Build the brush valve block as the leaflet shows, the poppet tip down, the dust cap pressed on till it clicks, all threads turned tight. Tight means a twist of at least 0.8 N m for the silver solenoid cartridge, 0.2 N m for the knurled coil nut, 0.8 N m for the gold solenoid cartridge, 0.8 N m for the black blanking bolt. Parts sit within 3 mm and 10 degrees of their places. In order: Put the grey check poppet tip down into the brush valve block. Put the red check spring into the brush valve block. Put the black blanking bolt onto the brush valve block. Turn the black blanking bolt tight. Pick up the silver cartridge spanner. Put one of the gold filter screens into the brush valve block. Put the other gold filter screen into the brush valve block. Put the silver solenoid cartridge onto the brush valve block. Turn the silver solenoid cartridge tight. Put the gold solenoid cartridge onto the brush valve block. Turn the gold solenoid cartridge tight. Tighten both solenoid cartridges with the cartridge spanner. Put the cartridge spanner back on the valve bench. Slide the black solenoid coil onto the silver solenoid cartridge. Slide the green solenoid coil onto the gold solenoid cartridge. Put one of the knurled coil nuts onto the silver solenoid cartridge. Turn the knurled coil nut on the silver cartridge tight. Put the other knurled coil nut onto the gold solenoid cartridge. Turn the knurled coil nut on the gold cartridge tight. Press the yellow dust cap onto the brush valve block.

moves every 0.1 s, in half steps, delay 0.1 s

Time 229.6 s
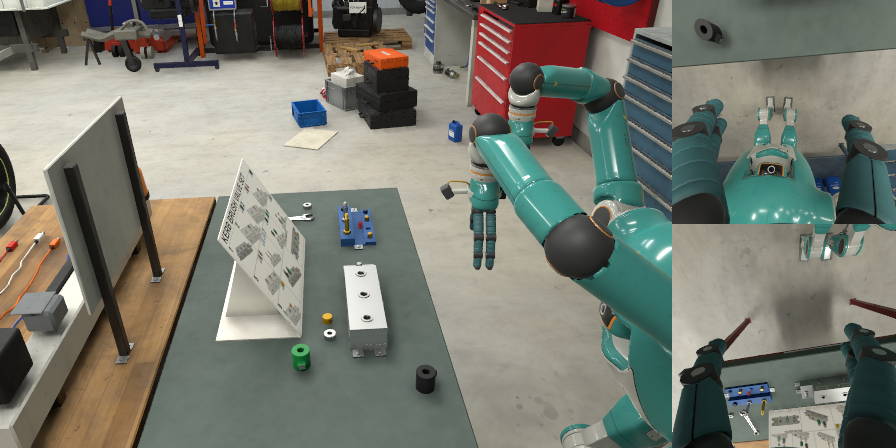C530 R602645556500600501491501400126t500425646i512574647m488574647e663609591 L567652492500600499508501600126t500575645i512426647m488426647e584611421

hold
R500502500 L500502500
Re501496503 Le499496497
Re501488503 Le499490497
Re503482505 L500502500e499486497
R498504499e503478505 Le499482496
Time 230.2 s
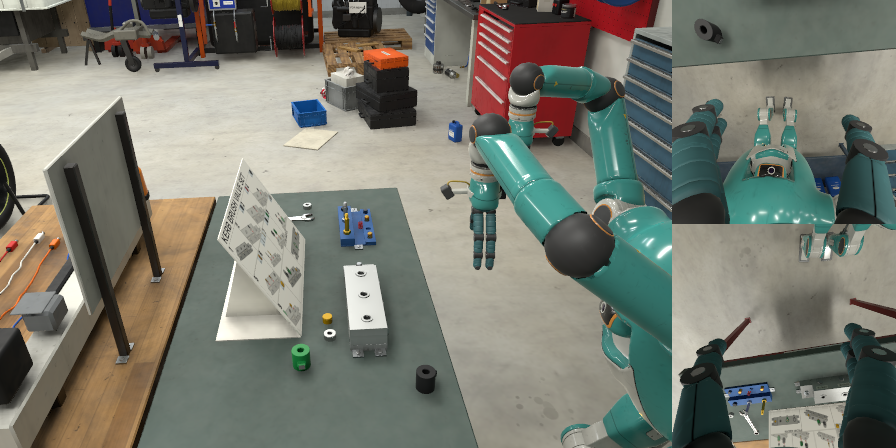C530 R602645556500600501491501400126t500425646i512574647m488574647e663608592 L567652492500600499508501600126t500575645i512426647m488426647e584610421

Re505472506 Le499478496
Re505466504 L498504499e501476496
Re508460502 Le503472497
R499502502e508456501 Le505470497
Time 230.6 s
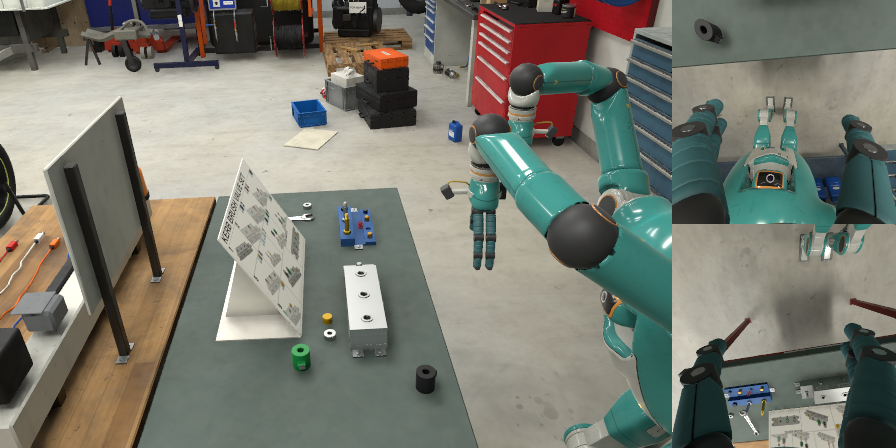C530 R601645556500600501491501400126t500425646i512574647m488574647e664602593 L567652491499600499508501600126t500575645i512426647m488426647e584605420

Re509452499 Le507468498
Re508448494 Le508468501
Re510442488 Le512468502
Re509440484 Le514470502
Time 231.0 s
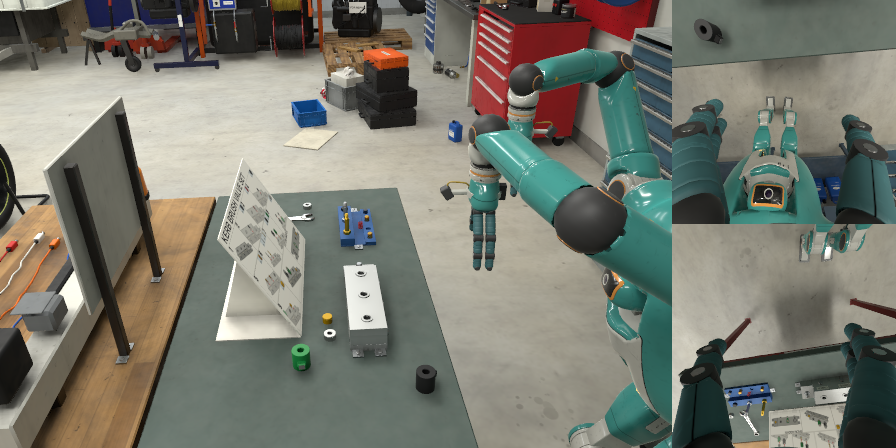C530 R601645556500600501491501400126t500425646i512574647m488574647e666591592 L567653492500600499509501600126t500575645i512426647m488426647e586598420

R500500500e508442482 L500500500e515472505
Re507448479 Le517476505
R500500500e506458481 Le517482505
R500498500e505470485 L500500500e515486505
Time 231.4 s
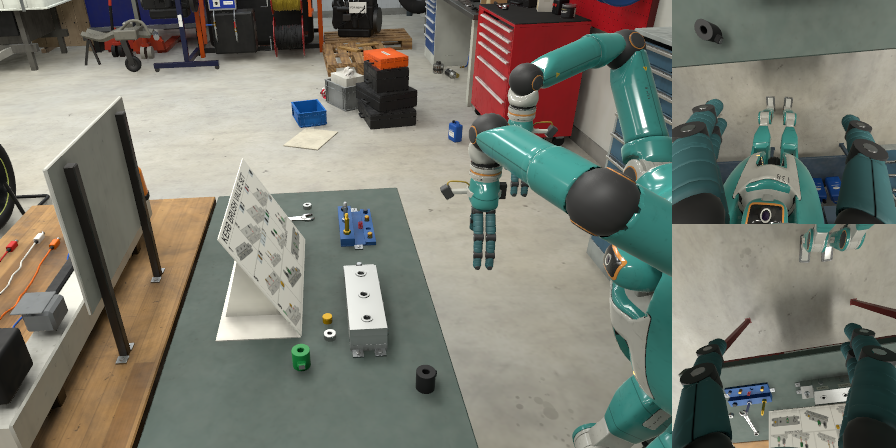C530 R601645556500600501491501400126t500425646i512574647m488574647e668579588 L567652491500600499509501600126t500575645i512426647m488426647e589592420

R500496500e506478489 L500496500e511488504
Re504488495 L500496500e508494502
hold
hold
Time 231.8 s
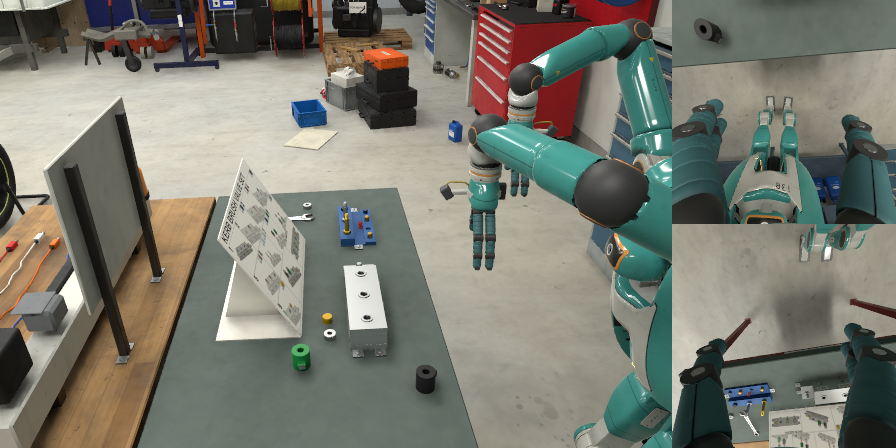C530 R602645556500600501491501400126t500425646i512574647m488574647e669573585 L567652491500600499509501600126t500575645i512426647m488426647e592590421

hold
L500496500
hold
hold
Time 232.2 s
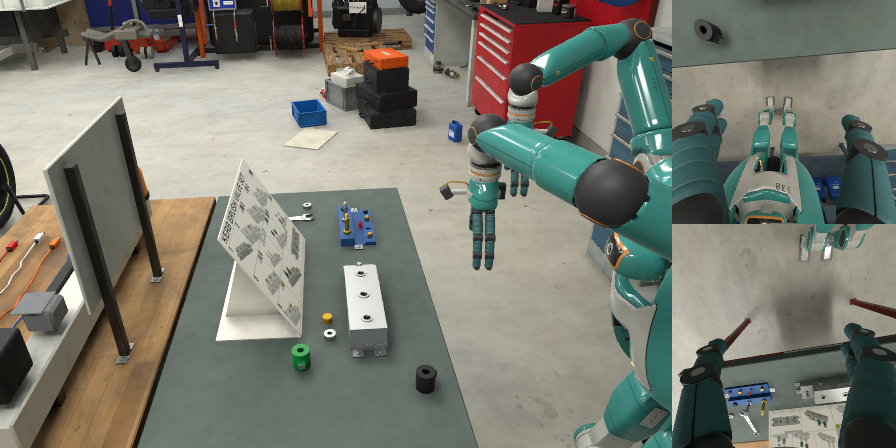C530 R601645556500600501491501400126t500425646i512574647m488574647e669573585 L567652491500600499509501600126t500575645i512426647m488426647e592590421

hold
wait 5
B501498499
B503496499
B505493498
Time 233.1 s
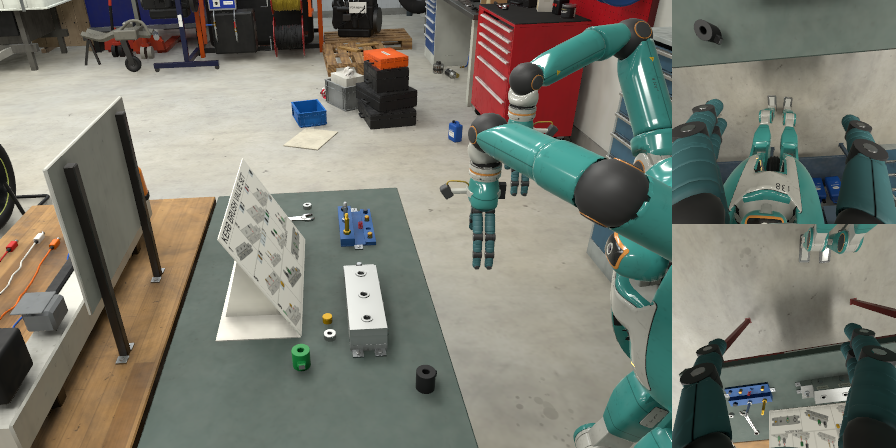C530 R602645556500600501491501400126t500425646i512574647m488574647e669573585 L567652492500600499509501600126t500575645i512426647m488426647e592590422

B507490497
L499500502 B509487496
B511485495
B513483494
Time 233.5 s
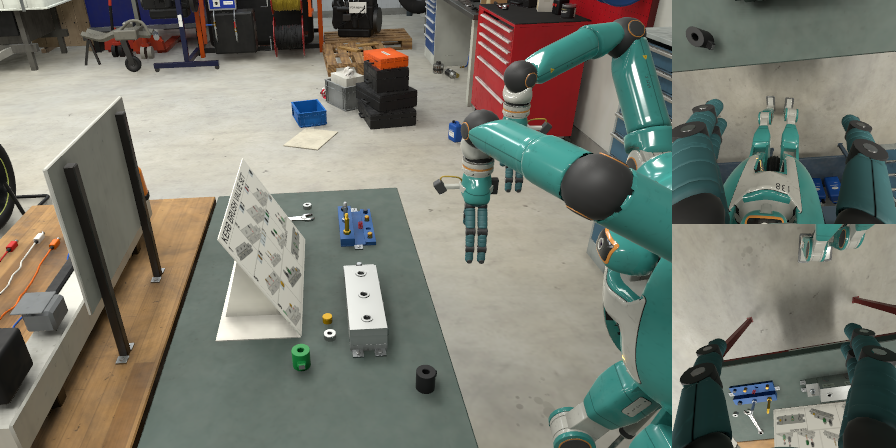C530 R599645562500600501490501400126t500425646i512574647m488574647e667573590 L564652498500600499510501600126t500575645i512426647m488426647e589590427

B514481493
B516478492
B517476492
R499500502 B519474491
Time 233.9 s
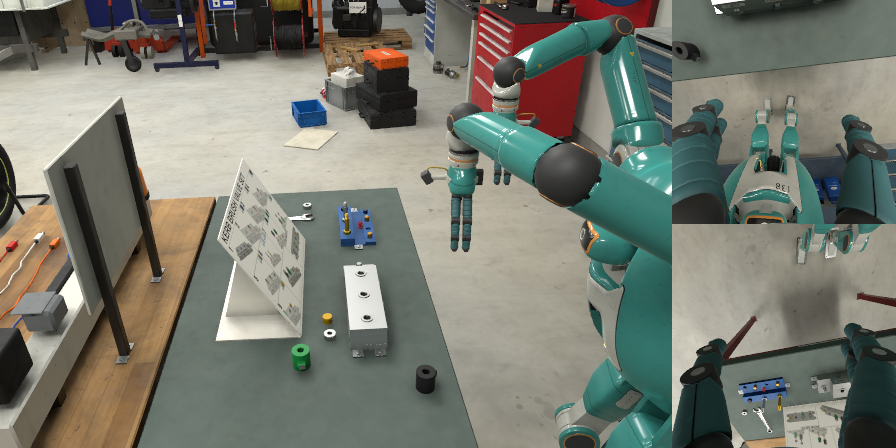C530 R596645573500600501488501401126t500425646i512574647m488574647e664573599 L559652510500600499512501599126t500575645i512426647m488426647e582590437

B520471491
B522469490
B523468489
B524467488
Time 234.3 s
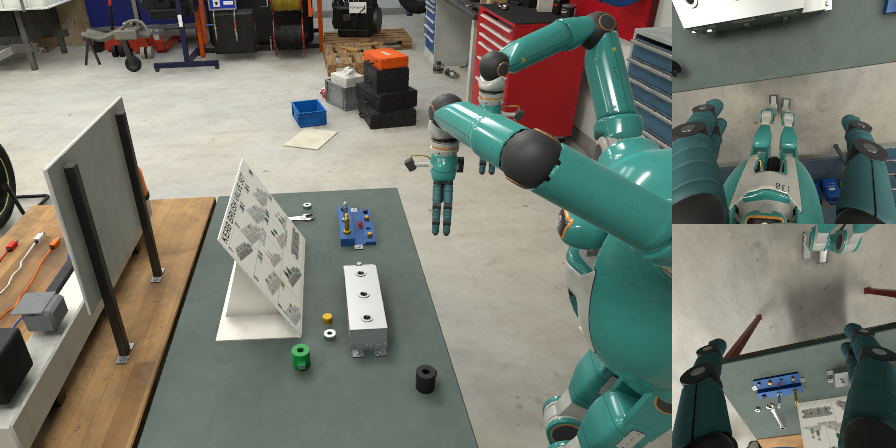C530 R591645589500600501485501401126t500425646i512574647m488574647e660573612 L552652527500600499515501599126t500575645i512426647m488426647e574590453

B524465488
B526464488
B526463488
B527462488
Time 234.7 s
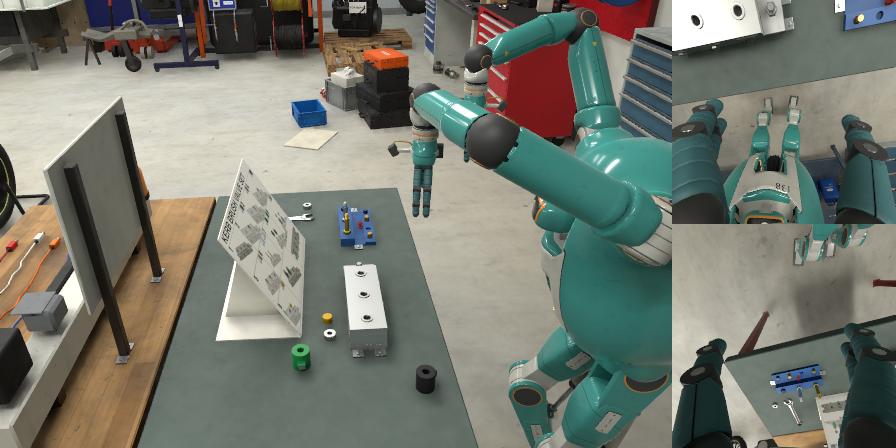C530 R586645608500600501482501402126t500425646i512574647m488574647e656573629 L545652548500600499518501598126t500575645i512426647m488426647e564590473

B528461487
B528461487
B528460486
B528460486
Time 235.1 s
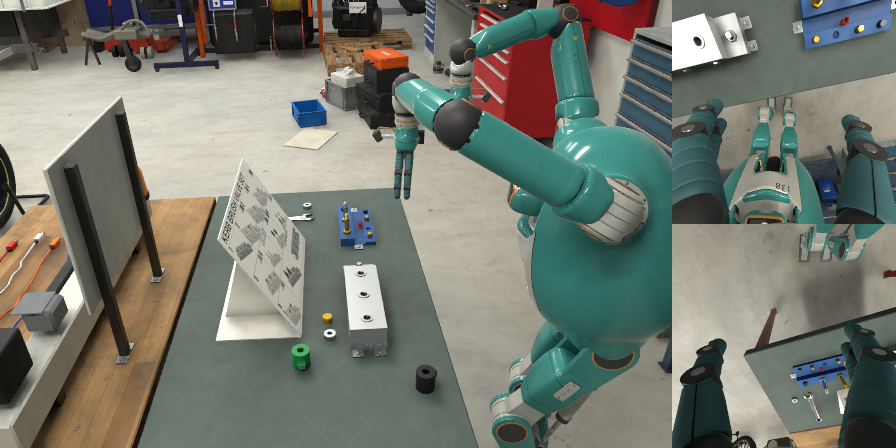C530 R580645630500600501478501402126t500425646i512574647m488574647e652573647 L537652571500600499522501597126t500575645i512426647m488426647e554590495

B528460487
B529460487
B528460487
B528461487
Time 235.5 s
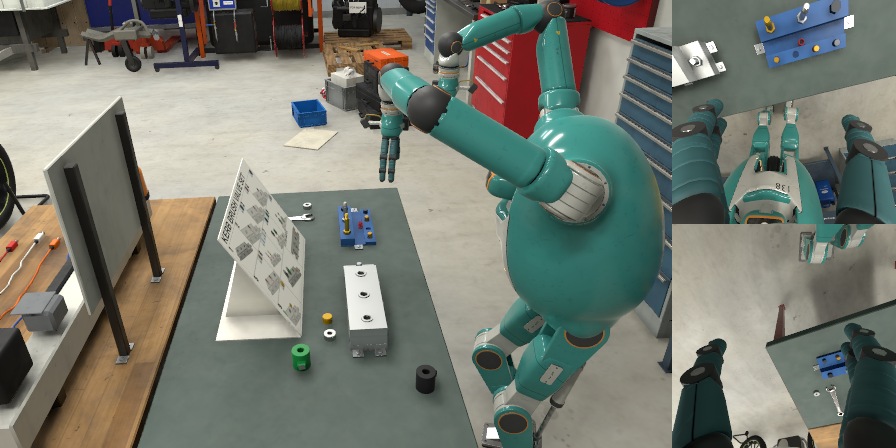C530 R576645653500600501474501404126t500425646i512574647m488574647e648573667 L531652596500600499526501596126t500575645i512426647m488426647e544590519

B527461487
B527462487
B526464488
B525465488
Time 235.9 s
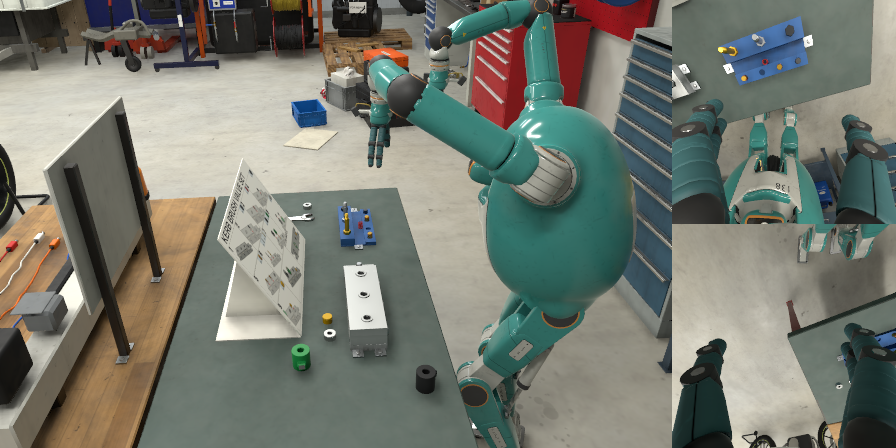C530 R573645677500600501470501405126t500425646i512574647m488574647e645573690 L525652622500600499531501595126t500575645i512426647m488426647e534590548

B524466488
B523468489
B522469490
B520471491
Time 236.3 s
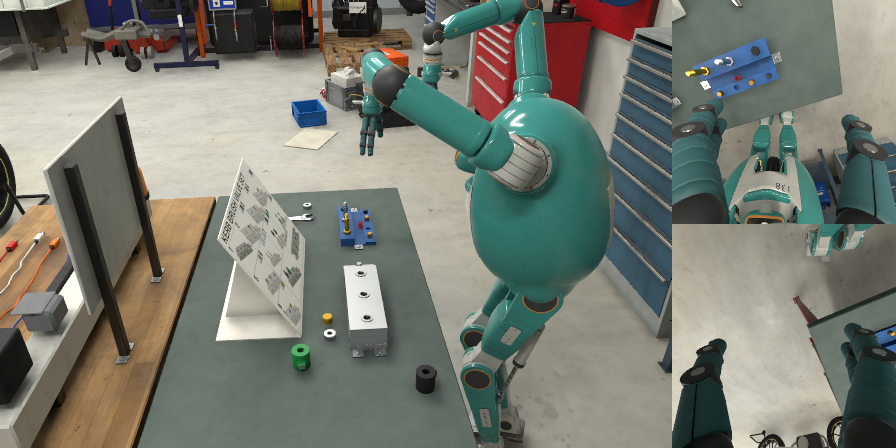C530 R571645695500600501466501406126t500425646i512574647m488574647e643573706 L521652642500600499534501594126t500575645i512426647m488426647e527590568

B519473491
B518475491
B516478492
B515480493
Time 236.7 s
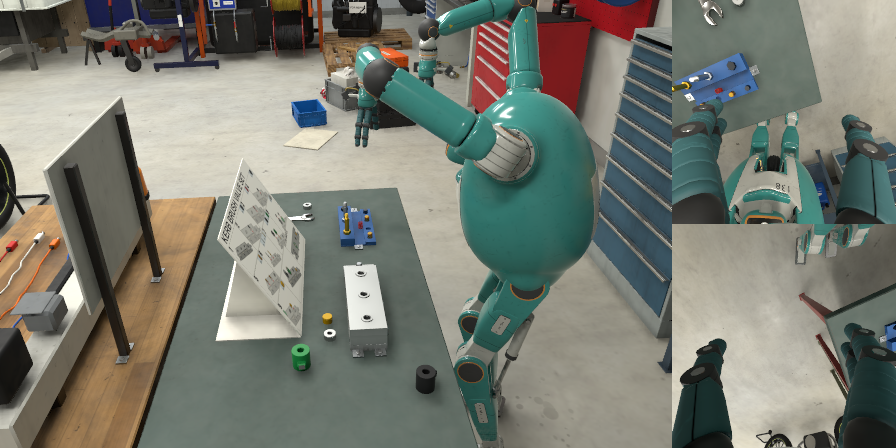C530 R570645708500600501464501407126t500425646i512574647m488574647e643573716 L519652656500600499536501593126t500575645i512426647m488426647e524590580

B513482494
B511484495
B509487496
B508490497
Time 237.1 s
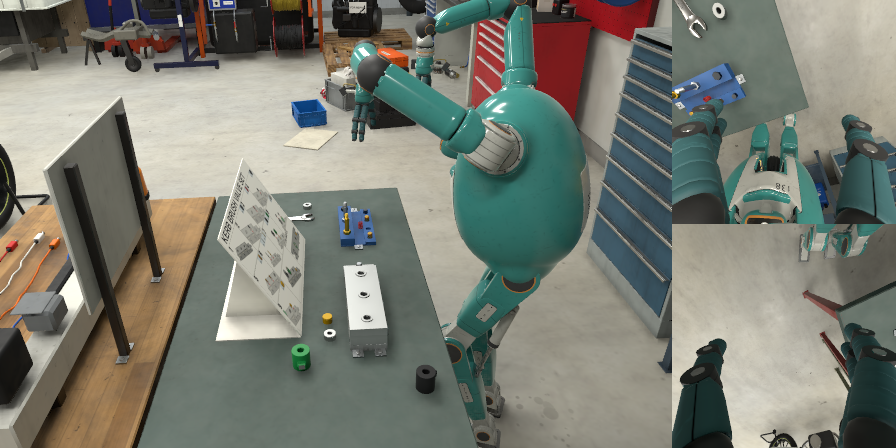C530 R569645719500600501462501407126t500425646i512574647m488574647e642573727 L517652668500600499538501593126t500575645i512426647m488426647e520590593

L501500498 B506493497
B504495498
hold
hold
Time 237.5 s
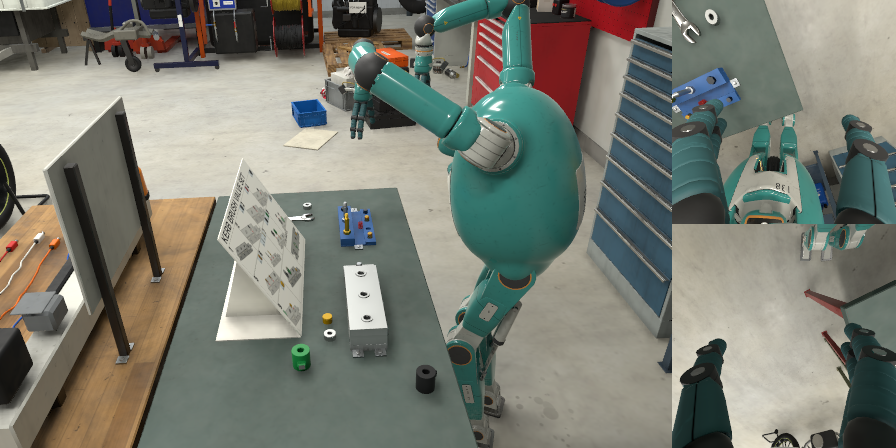C530 R569645722500600501462501408126t500425646i512574647m488574647e642573730 L517652671500600499538501592126t500575645i512426647m488426647e519590597

hold
hold
hold
hold
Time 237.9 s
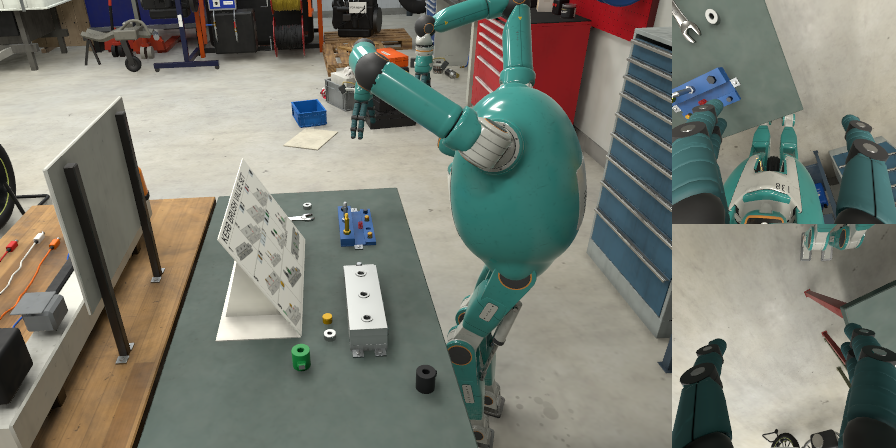C530 R569645722500600501462501408126t500425646i512574647m488574647e642573729 L517652671500600499538501592126t500575645i512426647m488426647e520590596

hold
hold
L499518483500518500500t500494500i500506500m500506500
L499538464502540501500t500488500i500512500m500512500
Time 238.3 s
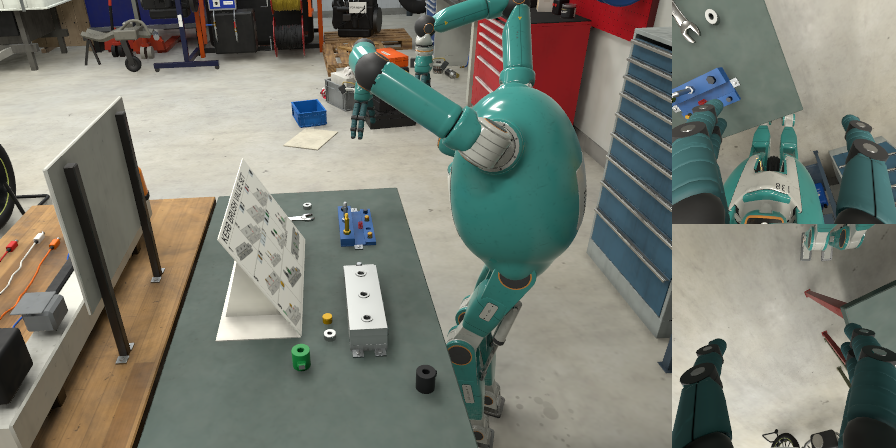C530 R569645722500600501462501408126t500425646i512574647m488574647e642573729 L517653670499600499543501590126t500574646i512428647m488428647e519590595

L497558442502558501500t500488500i500511500m500511500
L495570429502572501500t500490500i500511500m500511500
L496580421500584500500t500493500i500511500m500511500
L497584417498590499500t500495500i500511500m500511500e472544428
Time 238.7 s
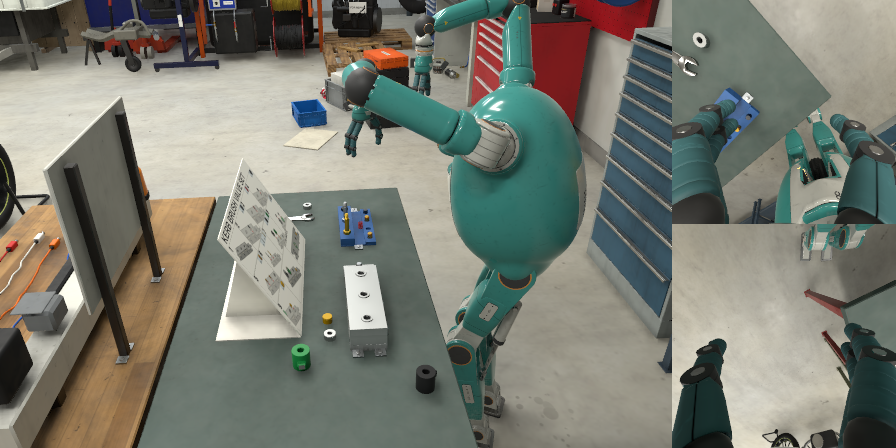C530 R569645722500600501462501408126t500425646i512574647m488574647e642573730 L516668655499600501582500557099t500559646i512443647m488443647e511598581

L497586415498592499500t500495500i500511500m500511500e479544428
L497584417500590500500t500494500i500511500m500511500e483546428
L496582421500584500500t500493500i500511500m500511500e486546433
L497570430500574500500t500492500i500511500m500511500e493538443
